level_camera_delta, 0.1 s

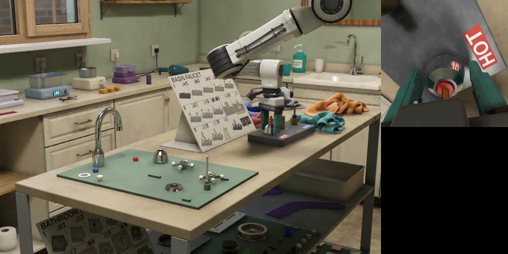R 305 470 2009, 0 100 0, 52 0 -85, 62. Base. Camera 529, 0 23 97, 100 0 0

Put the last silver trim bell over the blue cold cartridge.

R500472500500500500500 B500500500
